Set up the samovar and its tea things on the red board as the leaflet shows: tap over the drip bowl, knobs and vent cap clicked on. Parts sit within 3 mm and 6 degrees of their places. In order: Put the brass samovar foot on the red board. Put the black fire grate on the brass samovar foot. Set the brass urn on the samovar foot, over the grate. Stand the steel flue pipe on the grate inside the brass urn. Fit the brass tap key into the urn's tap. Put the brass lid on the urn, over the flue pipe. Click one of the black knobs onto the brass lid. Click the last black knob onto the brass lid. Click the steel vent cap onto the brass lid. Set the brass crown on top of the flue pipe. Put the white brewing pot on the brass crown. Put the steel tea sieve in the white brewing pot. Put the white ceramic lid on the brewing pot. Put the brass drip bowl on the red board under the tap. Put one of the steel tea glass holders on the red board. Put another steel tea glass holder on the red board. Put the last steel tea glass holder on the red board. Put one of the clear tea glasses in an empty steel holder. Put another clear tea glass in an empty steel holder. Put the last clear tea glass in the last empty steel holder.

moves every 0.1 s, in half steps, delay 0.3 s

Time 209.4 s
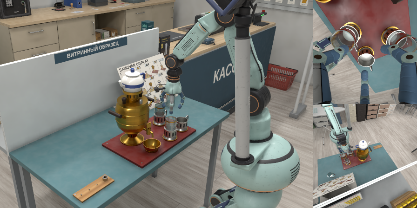C527 R523685612500600500508500600075t500454646i539523646m460522646e573561578

R504500607
R504500607
R504500604
R504502607
R503502606
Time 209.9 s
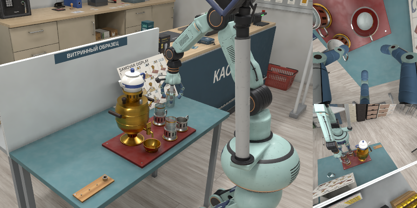C527 R524685642500600499508501600075t500454646i539523646m460522646e569569592

R503500606
R503500603
R504502594
R504504584
R501518568
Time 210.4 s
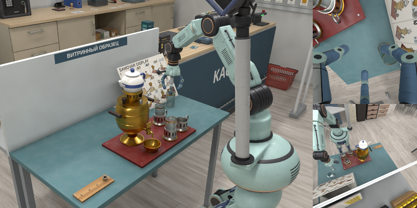C527 R526685671500600499508501600075t500454646i539523646m460522646e566582608

R502534550
R500540526
R499536511
R500522503
R500506500500500500500
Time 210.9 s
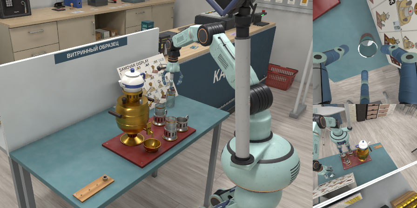C527 R527690690500600500508500600075t500454646i539523646m460522646e565595620

hold
hold
R499516498t500504500i497498500m504498500
R500530497i495497500m505498500
R502540499i497498500m503499500
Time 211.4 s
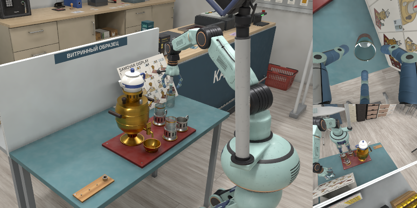C527 R527694691500600500508500600075t500454646i539523646m460522646e564597620

R500542500t500504499i495497499m505497499
R500538500t500504500i496498500m504498500
R500526500t500504500i496498500
R500514500t500504501i497498501m503498501
Rt500504500i496498500m503498500
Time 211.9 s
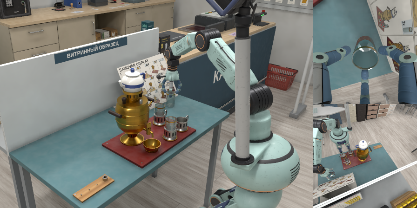C527 R527704691500600500508500600062t500460646i533519646m466519646e563601623

Rt500505500i496498500m504498500
Rt500505500i501500500m504498500
Rt500502499i497498499m502499499
Rt500506498i490494497m509495497
R500498500t500511496i483490494m515491494
R500482500t500513496i482490494m517490494
R500468500
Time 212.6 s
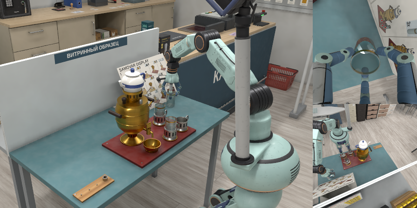C527 R527706691500600500508500600054t500466646i531518646m470518646e563602623

R500466497m516491495
R499468493
R502476478498500501500
R507482458
R512482434
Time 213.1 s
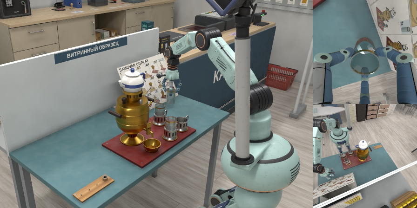C527 R527699690500600500508500600052t500466646i530517646m471517646e564598621

R514478415
R516474405
R515472401
R515474401499498498500
R516474402
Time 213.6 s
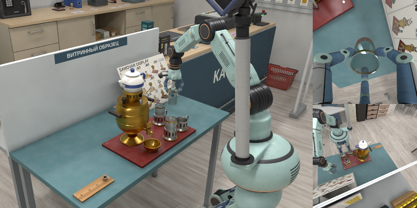C527 R530693671499600500508500600052t500466646i530517646m471517646e567582609

R516474398
R516472398
R517472399499500498500
R515474401
R515476406
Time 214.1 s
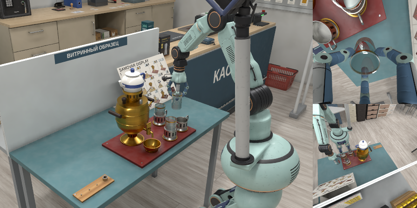C527 R534686643499600500507500600052t500466646i529517646m471517646e573566590

R514480415
R511490430
R507500448
R503516472
R501526489
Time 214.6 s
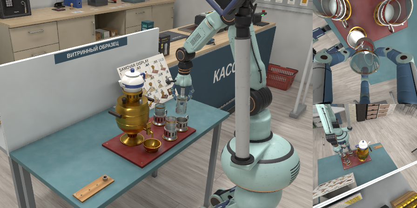C527 R538681619500600501507499600052t500466646i529517646m471517646e582557574

R500518497
hold
hold
R500510500
R500520500
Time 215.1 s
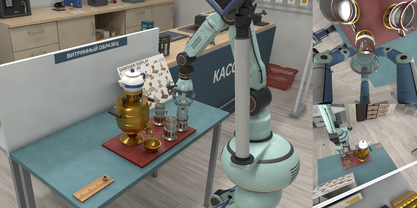C527 R538685615500600500507500600052t500466646i529517646m471517646e581557575

R498518501
R498514501
R500518500
R501526502
R500530500
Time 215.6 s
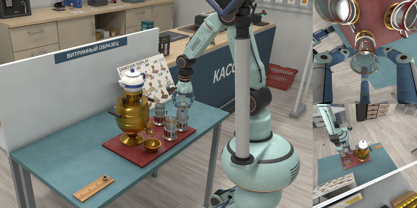C527 R538689615500600500507500600052t500466646i529517646m471517646e578559577

R500530500
R502524499i484490494m516492494
R502518499
hold
R500502500
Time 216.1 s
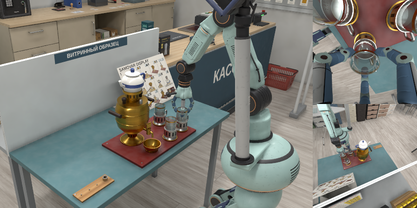C527 R538696615500600500507500600052t500466646i530517646m471517646e574562581

hold
hold
R500500500502500499500t500510497i487492496m512494496
Rt500503499i496497499m504498499
Rt500499500i501501500m499501500
Rt500497500i503502500m497501500
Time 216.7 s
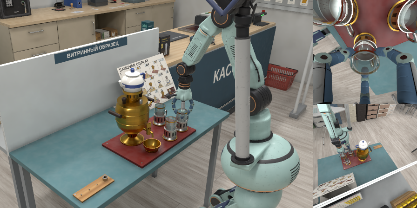C527 R538697615500600500507500600052t500466646i530517646m471517646e573562582

Rt500496500i503502500m497502500
hold
Rm498501500
Rt500499500i501501500
R500498500t500496500i504502500m496502500
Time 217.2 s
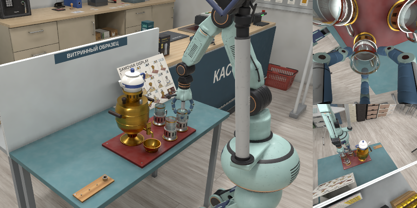C527 R538697615501600500507499600061t500461646i534519646m467519646e573562581

R500484500
R500466500
R500450500i501501500
R500442500
R500434500
R500430500
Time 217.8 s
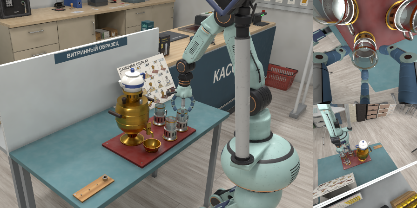C527 R538690615500600501507499600069t500458646i537521646m464521646e577559578

R500430500
R500436500
R500452500
R500470500
R498484501
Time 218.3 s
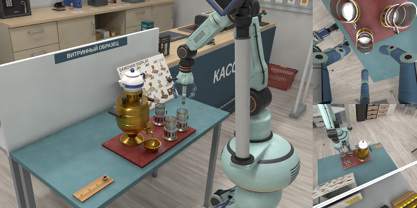C527 R538672615500600501507499600069t500457646i537521646m463521646e588554568

hold
hold
hold
R489502496498502507500
R474506490497506512500
R460512486496510521500
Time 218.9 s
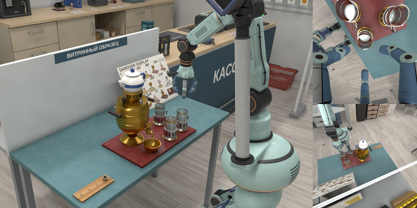C527 R538667615501600500507500600069t500457646i537521646m463521646e590553566

R449514482496512527500
R443514479493514529500
R440516479491516530500
R440518479491516530500
R440516479489514532500
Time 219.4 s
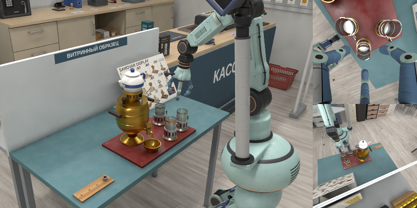C527 R527670611483599498515505599069t500457646i537521646m463521646e588554567

R444512488491512527500
R449510500493508521500
R461506508496504511500
R474502513
R486500508500500503500
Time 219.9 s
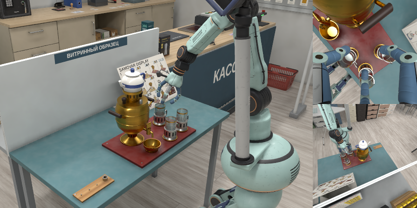C527 R510674607458591494525518595069t500457646i537521646m463521646e583556572

hold
hold
hold
R497500503
R494500505
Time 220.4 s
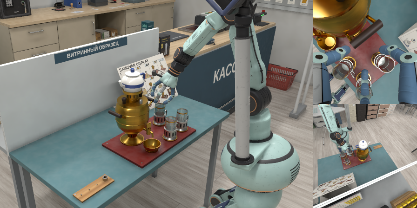C527 R505674609455589493525520595069t500457646i537521646m463521646e581557573

R494500505
R495500504
R497500503
hold
R498500501
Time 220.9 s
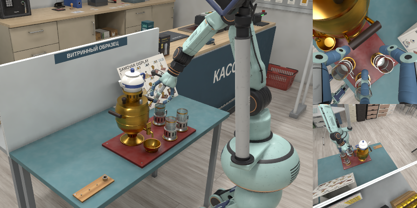C527 R504674610455589493525520595069t500457646i537521646m463521646e580557574

hold
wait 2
R498498501
Rt500499501
R498500501
hold
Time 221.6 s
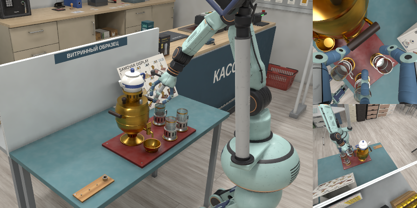C527 R504674610455589493525520595069t500457646i537521646m463521646e580558574

hold
R498500501
R497500503t500501500
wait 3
R511502488
R525500480
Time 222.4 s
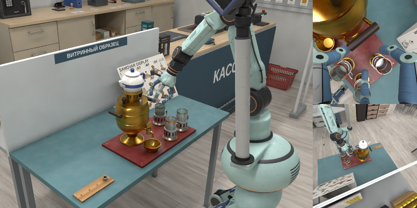C527 R503674611455589493525520595070t500457647i537521646m463521646e580558574

R535494482500502497500
R539486492501500492500
R540476509502500486500
R540468524502500483500
R543462532504500479500
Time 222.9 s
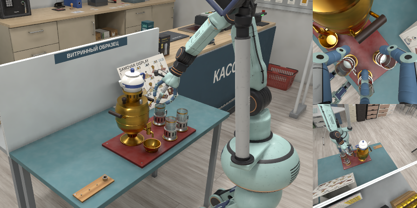C527 R510673607457590493526519595069t500457647i537521646m463521646e585555570

R548460534504500476500
R539466530502500480500
R526478520502500486500
R512488511
R504496505
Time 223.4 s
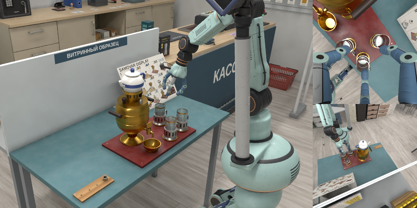C527 R523663614473596496528512595069t500457647i537521646m463521646e590553566

hold
hold
hold
hold
hold
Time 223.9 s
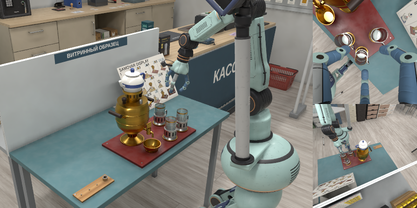C527 R524662616476597496529511595069t500457647i537521646m463521646e591553566

hold
hold
hold
hold
hold
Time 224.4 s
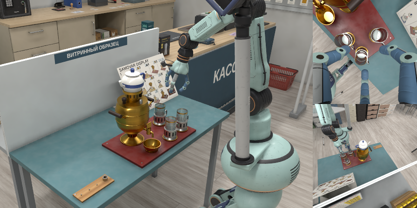C527 R524662616476597496529511595069t500457647i537521646m463521646e590553566

done
